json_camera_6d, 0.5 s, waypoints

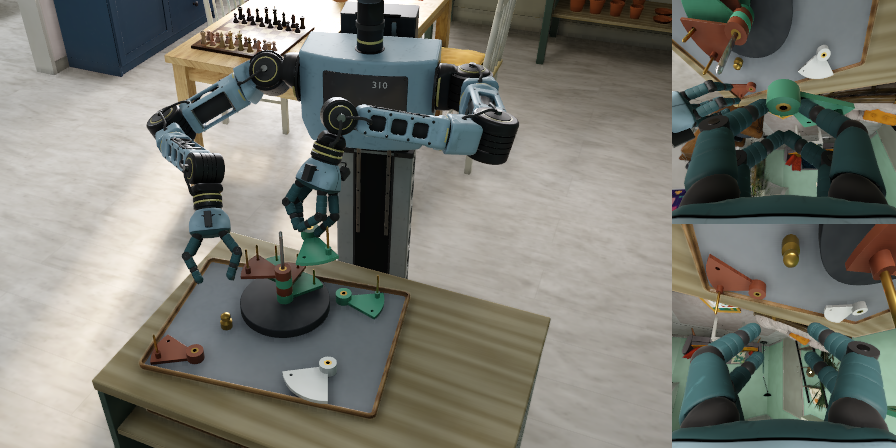R -245 102 1442, 12 98 -15, 99 -10 12, 48, tips 19 -32 131, 19 32 131, -19 32 131, -19 -32 131. L -61 5 1371, -30 93 20, 79 36 -50, 26, tips 19 21 130, 19 -21 130, -19 -4 124, -19 5 125. Base. Camera 1889, -1 -81 -59
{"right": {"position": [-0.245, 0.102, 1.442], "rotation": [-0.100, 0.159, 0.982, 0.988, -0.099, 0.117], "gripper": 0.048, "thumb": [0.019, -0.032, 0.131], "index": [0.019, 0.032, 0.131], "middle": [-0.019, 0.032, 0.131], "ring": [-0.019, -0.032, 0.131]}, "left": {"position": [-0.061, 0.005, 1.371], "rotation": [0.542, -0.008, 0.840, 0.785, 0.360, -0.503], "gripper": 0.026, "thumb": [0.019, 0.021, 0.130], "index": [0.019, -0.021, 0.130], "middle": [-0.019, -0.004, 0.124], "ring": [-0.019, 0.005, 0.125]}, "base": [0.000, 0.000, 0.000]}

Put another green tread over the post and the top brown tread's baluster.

{"right": {"position": [-0.245, 0.102, 1.442], "rotation": [-0.100, 0.159, 0.982, 0.988, -0.098, 0.117], "gripper": 0.048, "thumb": [0.019, -0.032, 0.131], "index": [0.019, 0.032, 0.131], "middle": [-0.019, 0.032, 0.131], "ring": [-0.019, -0.031, 0.131]}, "left": {"position": [-0.092, -0.012, 1.395], "rotation": [0.842, 0.261, 0.472, 0.259, 0.571, -0.779], "gripper": 0.011, "thumb": [0.019, -0.008, 0.116], "index": [0.021, 0.024, 0.099], "middle": [-0.019, 0.020, 0.106], "ring": [-0.019, -0.020, 0.106]}, "base": [0.000, 0.000, 0.000]}
